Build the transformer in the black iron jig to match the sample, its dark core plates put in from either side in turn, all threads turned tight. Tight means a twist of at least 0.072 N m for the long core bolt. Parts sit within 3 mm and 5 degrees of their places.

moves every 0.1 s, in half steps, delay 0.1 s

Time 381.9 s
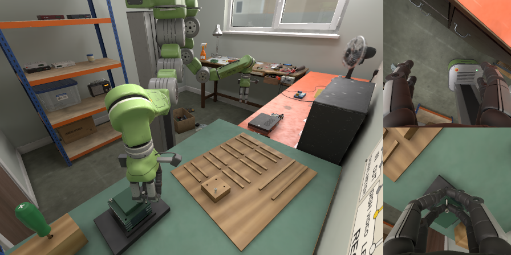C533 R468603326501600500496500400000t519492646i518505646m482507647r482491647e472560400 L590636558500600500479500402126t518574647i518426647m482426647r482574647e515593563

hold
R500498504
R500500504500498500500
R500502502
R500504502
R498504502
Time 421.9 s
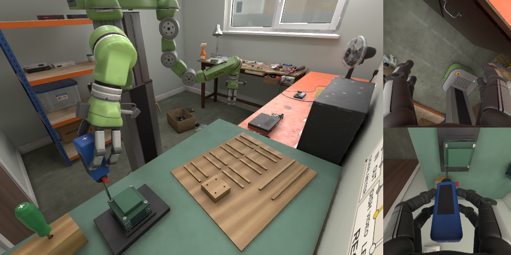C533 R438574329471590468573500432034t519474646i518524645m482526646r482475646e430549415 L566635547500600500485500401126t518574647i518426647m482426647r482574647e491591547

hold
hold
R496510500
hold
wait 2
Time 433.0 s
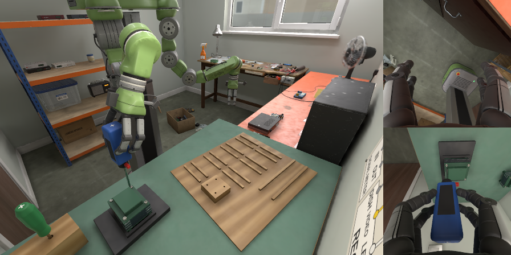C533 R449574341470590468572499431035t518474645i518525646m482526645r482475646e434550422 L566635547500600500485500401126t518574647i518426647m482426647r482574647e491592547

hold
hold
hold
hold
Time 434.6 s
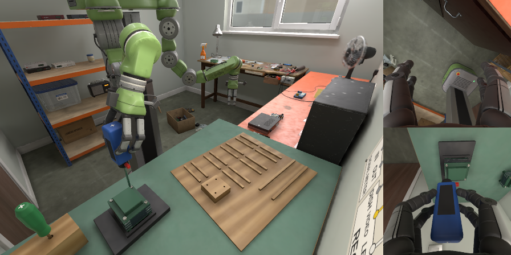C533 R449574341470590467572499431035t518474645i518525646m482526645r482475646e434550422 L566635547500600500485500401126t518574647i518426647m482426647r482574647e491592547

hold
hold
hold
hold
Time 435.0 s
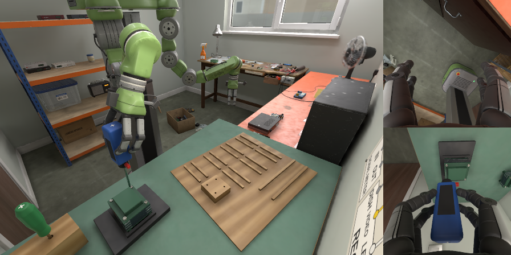C533 R449574341470590468572499431035t518474645i518525646m482526645r482475646e434550422 L566635547500600500485500401126t518574647i518426647m482426647r482574647e491592547

hold
R496524500
hold
Rt500523492i500468486
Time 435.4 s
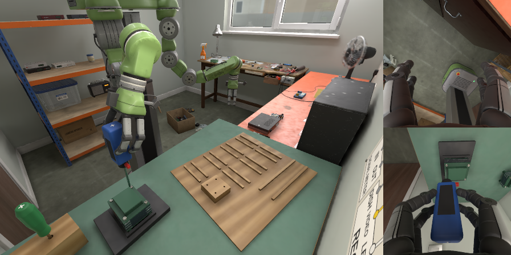C533 R449574341470590467572499431035t518474645i518525646m482526645r482475646e434550422 L566635547500600500485500401126t518574647i518426647m482426647r482574647e491592547

hold
hold
hold
hold
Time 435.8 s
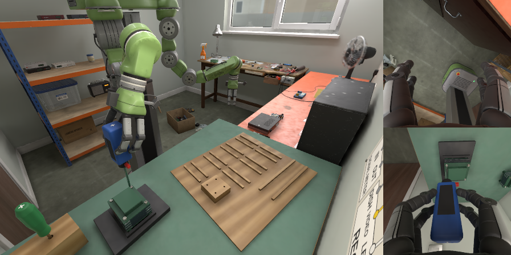C533 R449574341470590467572499431035t519474645i518525645m482526645r482474646e434550422 L566635547500600500485500401126t518574647i518426647m482426647r482574647e491592547

hold
hold
R496518498
R496514498
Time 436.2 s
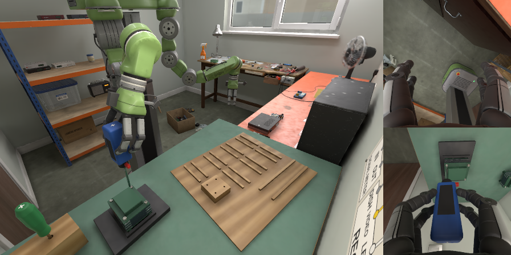C533 R449574341470590467572499431035t519474645i518525645m482526645r482474646e434550422 L566635547500600500485500401126t518574647i518426647m482426647r482574647e492592547

R494512499504490500500
R494506501502480500500
R494494501502486498500
R496478502
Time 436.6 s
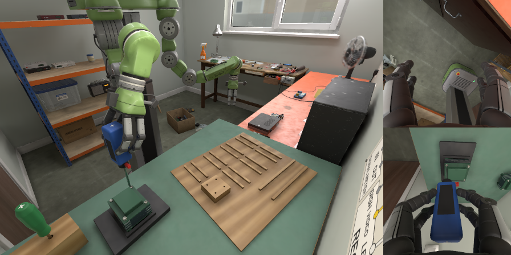C533 R449574341472590466577500436035t519474645i518525646m482526645r482474646e433551423 L566635547500600500485500401126t518574647i518426647m482426647r482574647e491592547

R498464500500504500500
R500464502500510500500
R502484504500514500500
R502504504498512500500
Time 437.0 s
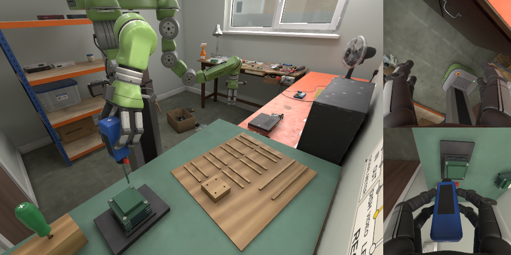C533 R449569341472590468576500435035t519474646i518525646m482526645r482474646e433546422 L566634547500600500485500401126t518574647i518426647m482426647r482574647e491592547

R500508502498508500500
hold
hold
hold
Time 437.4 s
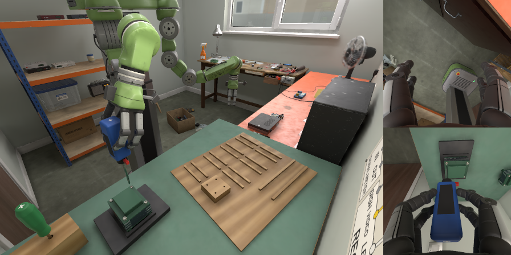C533 R449570341470590469572500430035t519474646i518525646m482526645r482474646e434547421 L566634547500600500485500401126t518574647i518426647m482426647r482574647e491592547

R498510504502500498500
R498522504e498508498
R498522502502500498500e498510500
R500514502e500508498
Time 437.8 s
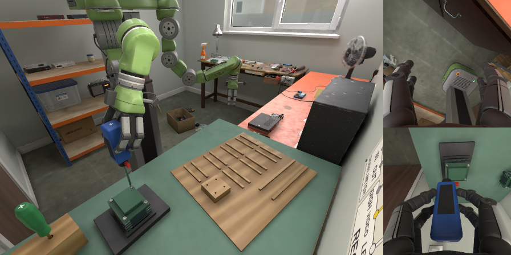C533 R449573341471591470572500430035t519474646i518525646m482526645r482474646e434548421 L566634547500600500485500401126t518574647i518426647m482426647r482574647e491592547

R500512502e500510500
R500514504e500508502
hold
hold
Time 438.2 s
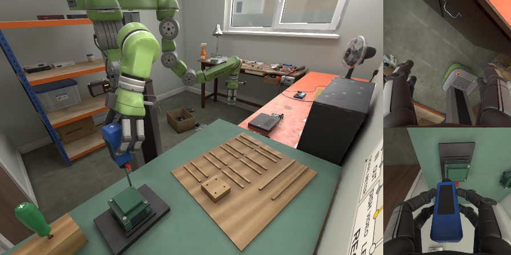C533 R449574341471591470572499430034t519474646i518524646m482526645r482474646e434549422 L566634547500600500485500401126t518574647i518426647m482426647r482574647e491592547

hold
hold
hold
hold
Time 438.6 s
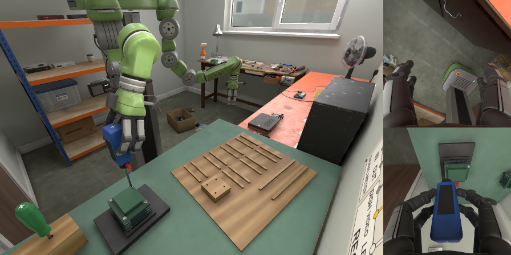C533 R449574341471591470572500430034t519474646i518524646m482526645r482474646e434549422 L566635547500600500485500401126t518574647i518426647m482426647r482574647e492592547

hold
hold
hold
hold
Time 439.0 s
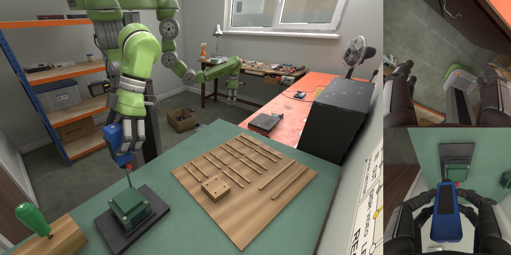C533 R450574341471591469572500431034t519474646i518524645m482526645r482475646e434549422 L566635547500600500485500401126t518574647i518426647m482426647r482574647e491592547

hold
hold
hold
R496506502
R496502502502502498500
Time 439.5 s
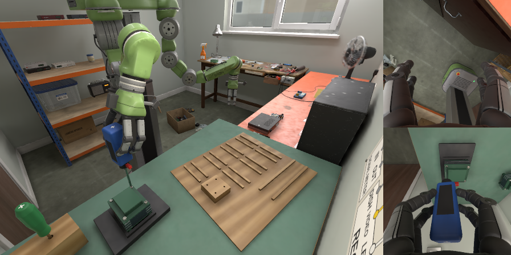C533 R450574341471591469573500432034t519474646i518524645m482526645r482475646e434549422 L566635547500600500485500401126t518574647i518426647m482426647r482574647e491592547

R496500502500494498500
R496494502500486500500
R496478504500488500500
R502462498
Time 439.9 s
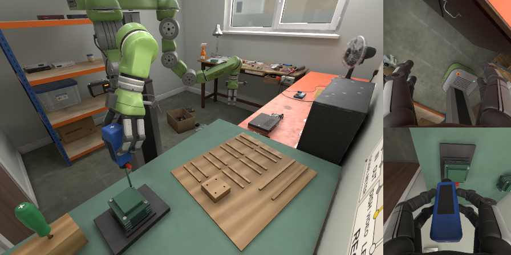C533 R449574341473591468578501438034t519474646i518524645m482526645r482474646e432549423 L566635547500600500485500401126t518574647i518426647m482426647r482574647e491592547

R520460484500504498500
R539472465500510500500
R555484449500512500500
R559494443498512500500
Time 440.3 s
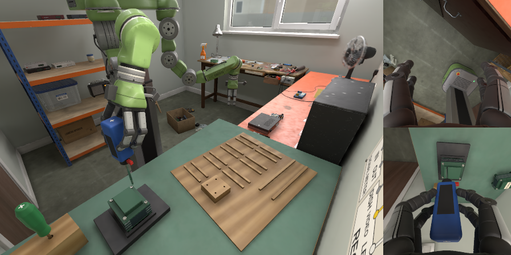C533 R455567336472591469576501435034t519474646i518524645m482526645r482474646e439541414 L566634547500600500485500401126t518574647i518426647m482426647r482574647e491592547

R546504458498508500500
R528512476496504498500
R511508493496502498500
hold
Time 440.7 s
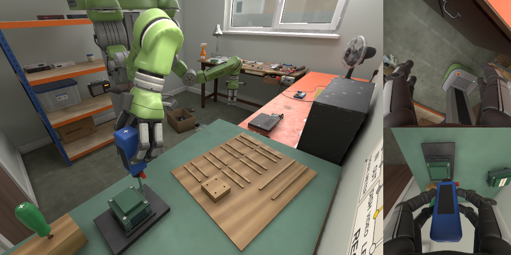C533 R464569327471591471572501430034t519474646i518524645m482526645r482474646e444539408 L566635547500600500485500401126t518574647i518426647m482426647r482574647e491592547

R498494504
hold
hold
hold
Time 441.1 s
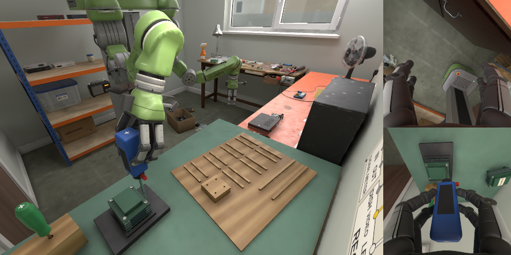C533 R464570327471591470572500430034t519474646i518524645m482526645r482474646e444540408 L566634547500600500485500401126t518574647i518426647m482426647r482574647e491592547

hold
R498496502
hold
hold
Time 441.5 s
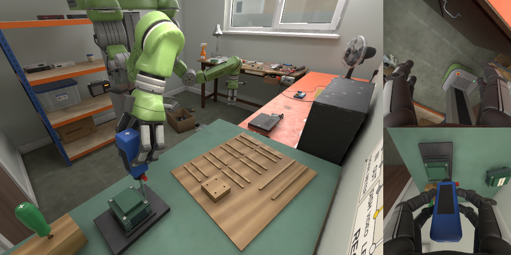C533 R464570327471591470572500430034t519474646i518524645m482526645r482474646e444540408 L566634547500600500485500401126t518574647i518426647m482426647r482574647e491592547

hold
R498506504502500502500
R495516506
R498516504
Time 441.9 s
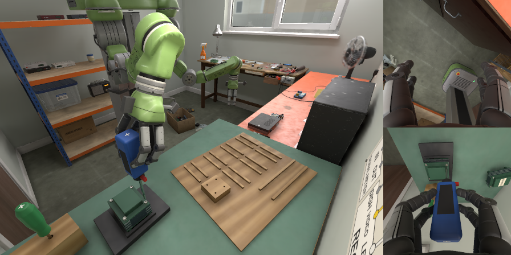C533 R464571327470591471572501430034t519474646i518524645m482526645r482474646e445540408 L566634547500600500485500401126t518574647i518426647m482426647r482574647e491592547

R498510504502500500500
R498508504
R498512504t499524491i500469487r500534485
hold
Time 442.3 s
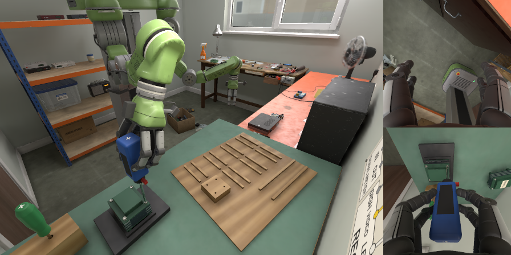C533 R464573327470591471572501430034t519474646i518524645m482526645r482474646e444541408 L566634547500600500485500401126t518574647i518426647m482426647r482574647e491592547

R498512502
R498514500
hold
hold
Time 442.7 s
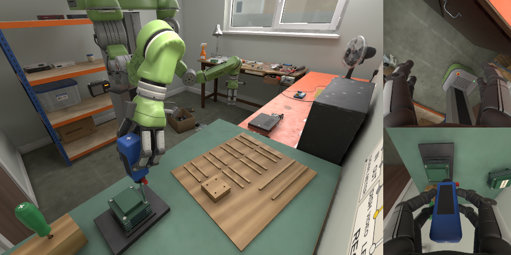C533 R464573327470591471572501430034t519474646i518524645m482526645r482474646e445542408 L566635547500600500485500401126t518574647i518426647m482426647r482574647e491592547

hold
hold
hold
hold
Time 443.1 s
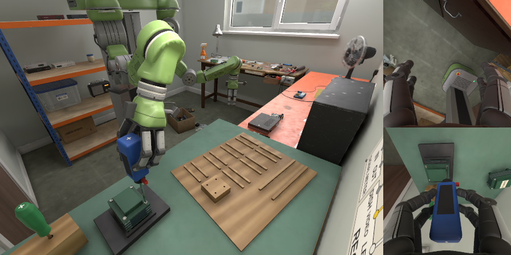C533 R464573327470591471572501430034t519474646i518524645m482526645r482474646e445542408 L566635547500600500485500401126t518574647i518426647m482426647r482574647e491592547

hold
R496514502
hold
hold
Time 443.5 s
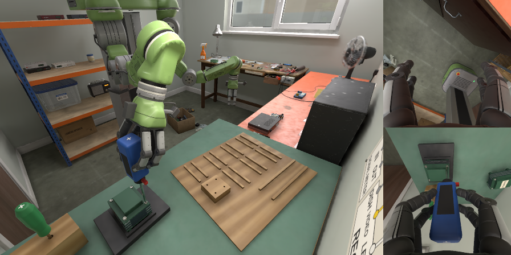C533 R464573327470591471572501430034t519474646i518524645m482526645r482474646e445542408 L566635547500600500485500401126t518574647i518426647m482426647r482574647e491592547

hold
R498514502
hold
hold
